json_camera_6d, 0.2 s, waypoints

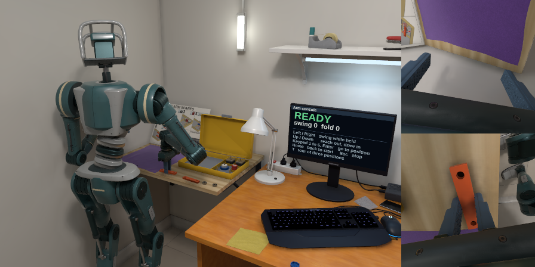R -186 209 1959, 2 95 31, -46 28 -84, 21. L -489 26 2126, 29 63 73, -63 69 -35, 110. Base. Camera 813, -2 -95 -31
{"right": {"position": [-0.186, 0.209, 1.959], "rotation": [0.889, 0.126, -0.440, -0.458, 0.281, -0.844], "gripper": 0.021}, "left": {"position": [-0.489, 0.026, 2.126], "rotation": [0.724, 0.354, -0.592, -0.627, 0.694, -0.353], "gripper": 0.110}, "base": [0.000, 0.000, 0.000]}

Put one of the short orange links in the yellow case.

{"right": {"position": [-0.182, 0.179, 1.949], "rotation": [0.889, 0.126, -0.440, -0.457, 0.281, -0.844], "gripper": 0.010}, "left": {"position": [-0.489, 0.026, 2.126], "rotation": [0.724, 0.354, -0.592, -0.627, 0.695, -0.353], "gripper": 0.110}, "base": [0.000, 0.000, 0.000]}
